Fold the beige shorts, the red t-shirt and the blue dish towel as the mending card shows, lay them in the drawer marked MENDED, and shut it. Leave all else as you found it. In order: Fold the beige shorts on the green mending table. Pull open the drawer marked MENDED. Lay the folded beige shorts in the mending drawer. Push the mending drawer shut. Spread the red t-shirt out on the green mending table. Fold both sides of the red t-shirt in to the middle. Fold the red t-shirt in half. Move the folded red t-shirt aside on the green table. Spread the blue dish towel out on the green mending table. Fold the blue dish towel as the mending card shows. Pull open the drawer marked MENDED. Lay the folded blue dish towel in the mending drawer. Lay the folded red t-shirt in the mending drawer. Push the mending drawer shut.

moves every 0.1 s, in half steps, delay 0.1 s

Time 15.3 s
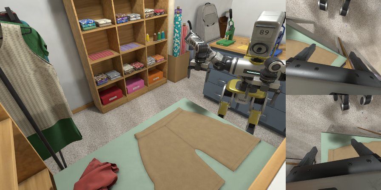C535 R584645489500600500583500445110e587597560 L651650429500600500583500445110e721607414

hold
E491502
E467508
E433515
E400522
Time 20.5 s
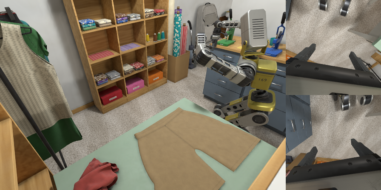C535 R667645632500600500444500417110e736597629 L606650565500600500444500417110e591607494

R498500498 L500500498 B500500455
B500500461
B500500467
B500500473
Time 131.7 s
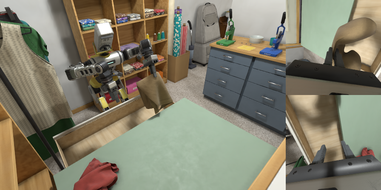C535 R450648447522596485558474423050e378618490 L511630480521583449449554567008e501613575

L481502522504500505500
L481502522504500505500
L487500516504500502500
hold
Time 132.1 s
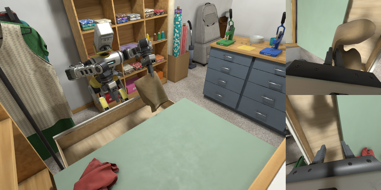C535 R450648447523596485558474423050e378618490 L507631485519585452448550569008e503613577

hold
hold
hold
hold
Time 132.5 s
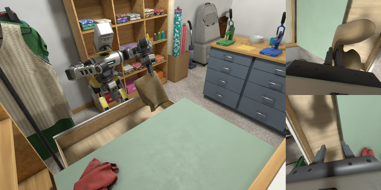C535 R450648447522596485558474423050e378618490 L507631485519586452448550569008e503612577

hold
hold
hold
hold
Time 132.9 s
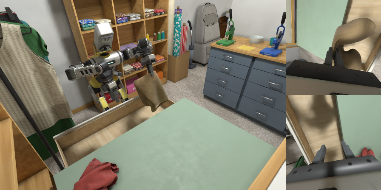C535 R450648447522596485558474423050e378618490 L507631485519586452448550569008e503612577

hold
hold
hold
hold
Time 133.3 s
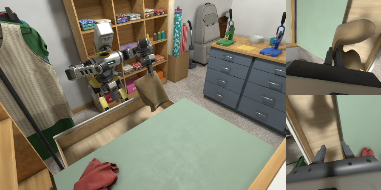C535 R450648447523596485558474423050e378618490 L507631485519586452448550569008e503612577

hold
hold
hold
hold
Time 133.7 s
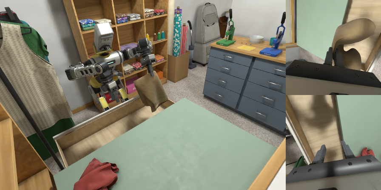C535 R450648447522596485558474423050e378618490 L507631485519586452448550569008e503612577

hold
hold
hold
hold
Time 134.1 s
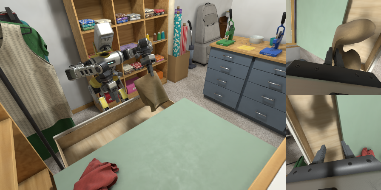C535 R450648447522596485558474423050e378618490 L507631485519586452448550569008e503612577

hold
hold
hold
hold
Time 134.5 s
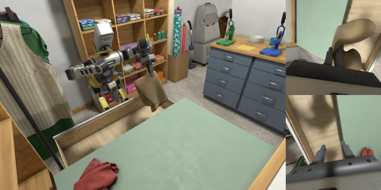C535 R450648447522596485558474423050e378618490 L507631485519586452448550569008e503612577

hold
hold
hold
hold
hold
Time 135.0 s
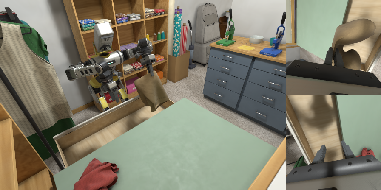C535 R450648447522596485558474423050e378618490 L507631485519586452448550569008e503612577

R498500504 L496498503 B501500500
R494500506 L494498506 B503500500
R493500510 L493498510 B506500500
R491500513 L491500513 B508500500
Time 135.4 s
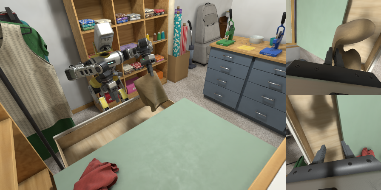C535 R449649448522596485558474423050e377618489 L507631485519586452448550569008e504612577

R490500515 L489500517 B510500500
R486498517 L487498520 B511500500
R484500521 L484498521 B513500500
R483500523 L483498523 B514500500
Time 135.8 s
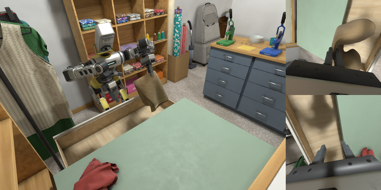C535 R450648447523596485558474423050e375618486 L507631485519586452448550569008e509612577

R482500524 L482498524 B515500500
R481500526 L481500526e512492520 B515500500
R479500527 L480500528 B516500500
R480500528 L481498526 B516500500
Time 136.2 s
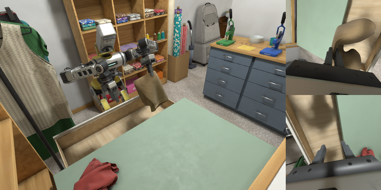C535 R449648448523596485558474423050e373618480 L507631485519586452448550569008e515612576

R481500526 L480498525 B516500500
R482500524 L481498526 B516500500
R482500524 L481498526 B515500500
R483500523 L483500523 B514500500
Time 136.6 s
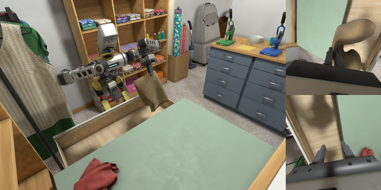C535 R449648448523596485558474423050e371619474 L507631485519585452448550569008e521611574

R484498521 L484498521 B512500500
R486500517 L486498517 B511500499
R487500516 L489498517 B509500499
R491500513 L491498513 B508500500
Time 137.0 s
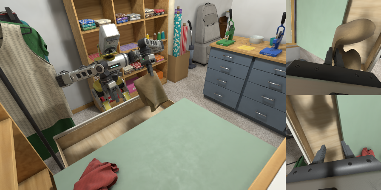C535 R449649448523596485558474423050e370619470 L507631485519586452448550569008e527610571

R494500511 L493498510 B506500501
R497500505
L498500504 B501500500
hold
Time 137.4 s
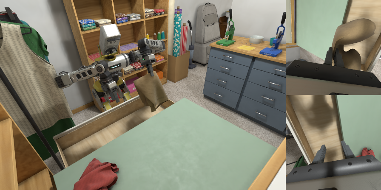C535 R450649448522596485558474423050e370619468 L507631485519586452448550569008e528610571

hold
hold
hold
hold
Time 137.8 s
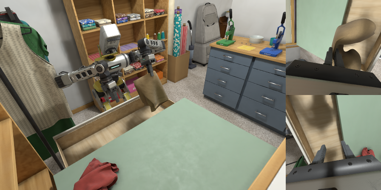C535 R449648448523596485558474423050e370619468 L507631485519586452448550569008e528610571

hold
R488490514503496490504 L498496504500504509500
R478480529505494482507 L498494508497508519500
R472476535507492479500 L497492510497508523500
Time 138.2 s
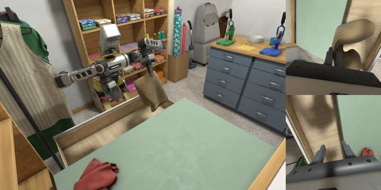C535 R449648449525596486558473423054e368620469 L507631486516586452447549569008e529611571

R475476534508492477503 L497492510497508523500
R471476532508492477500 L495492509497508523500
R473476533508492477504 L495492509497508523500
R473478533507492479500 L497492510498508524500
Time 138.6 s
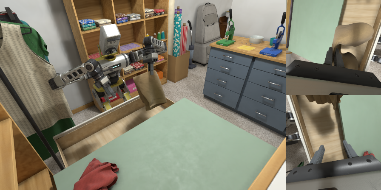C535 R443643456541591492558467425060e355623471 L506629488499586449444542572008e532615575

R473478533507490479503 L498494508498510524500
R473476533508490477500 L498494508497510523500
R473476533510492478503 L497492510496508525500
R473476533509492480500 L495492509496508525500
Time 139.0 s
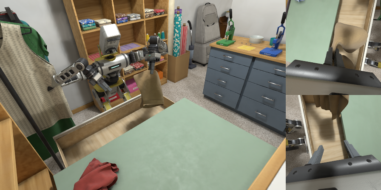C535 R437638463556583500557462427067e344628475 L506628489481583448442533575008e535619577

R477478531506492480500 L498494508498508521500
R485488519505494487500 L497496505500506513500
R494496506503498495500
L500498500499500502500
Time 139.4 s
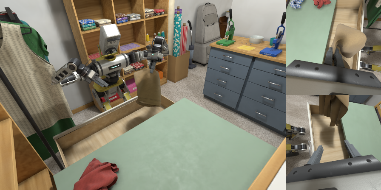C535 R432633469567574507555458428070e336632479 L505627491466578448442526577008e537623579

hold
hold
hold
hold
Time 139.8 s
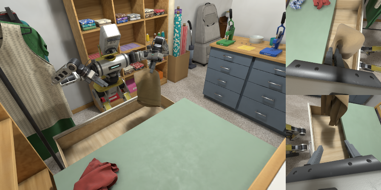C535 R432633469567574507555458428070e336632479 L505627491465578448442526577008e537623579

hold
hold
hold
hold
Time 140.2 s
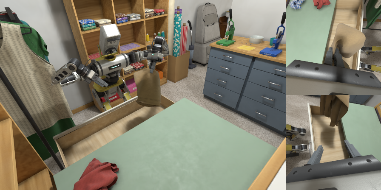C535 R432633469567574507555458428070e336632479 L505627491466578448442526577008e537623579

hold
hold
hold
hold
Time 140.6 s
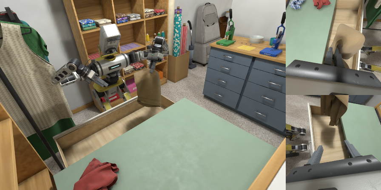C535 R432633469567574507555458428070e336632479 L505627491466578448442526577008e537623579

hold
hold
hold
hold
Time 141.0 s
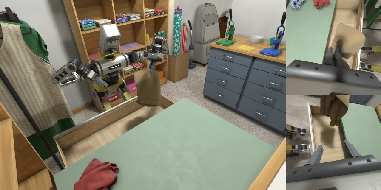C535 R432633469567574507555458428070e336632479 L505627491466578448442526577008e537623579

hold
hold
hold
hold
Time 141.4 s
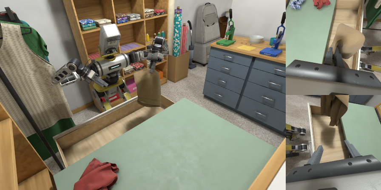C535 R432633469567574507555458428070e336632479 L505627491466578448442526577008e537623579

hold
hold
hold
hold
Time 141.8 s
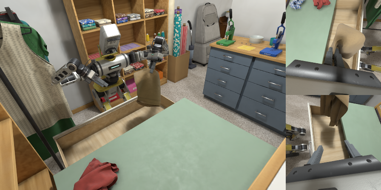C535 R432633469567574507555458428070e336632479 L505627491466578448442526577008e537623579

hold
hold
hold
hold
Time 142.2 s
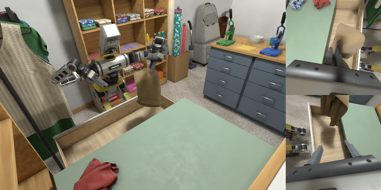C535 R432633469567574507555458428070e336632479 L505627491466578448442526577008e537623579

hold
hold
hold
R519494510502508492506 L504500505500492500500
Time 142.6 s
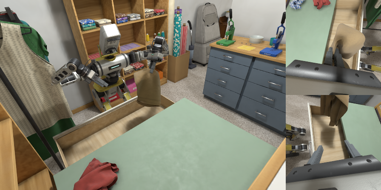C535 R432633469567574507555458428070e336632479 L505627491466578448442526577008e537623579

R537488520504516484512 L508502507500486500500
R546486525506518480500 L509502509500484500500
R547486523506518480505 L510502507499484502500
R545488522505518482500 L511502508499482502500
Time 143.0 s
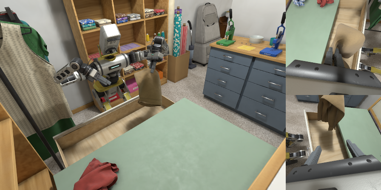C535 R439632472574568503544455422082e337632479 L506628492470578445436526572008e538623581

R544490524505518482506e504492497 L511502508500482500500
R544492524506518480500e505488498 L510502507500484500500
R542494523506520480506e509490496 L510502507500484500500
R541496525506520480500 L510502507500484500500
